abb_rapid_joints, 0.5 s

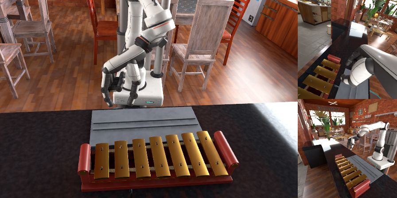R joints -12 -7 104 -66 84 87, 587 -32 242, 35 4 -94, 13 -99 0, 26, tips 21 33 176, 22 100 179, 9 61 104, -14 57 91, -31 55 84. Torso joints 347. Base. Camera 1158 18 711, -78 7 -62, 2 100 8
MoveAbsJ [-12.1,-6.8,104.1,-65.6,84.3,87.1], vmax, fine, tool0;
g_MoveTo 25.7;
Set_thumb [21.2,33.3,176.5];
Set_index [21.8,99.5,178.6];
Set_middle [9.0,61.0,104.2];
Set_ring [-14.0,56.8,91.2];
Set_little [-30.5,55.2,84.2];
Set_torso [346.5];
Set_base [0.0,0.0,0.0];

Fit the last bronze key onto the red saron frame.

MoveAbsJ [-12.3,-8.5,105.0,-65.9,86.0,85.7], vmax, fine, tool0;
Set_thumb [21.1,33.4,176.5];
Set_index [21.7,99.2,178.5];
Set_middle [9.0,61.8,105.9];
Set_ring [-14.0,56.8,94.2];
Set_little [-30.1,55.2,84.2];
Set_base [0.1,0.0,0.0];
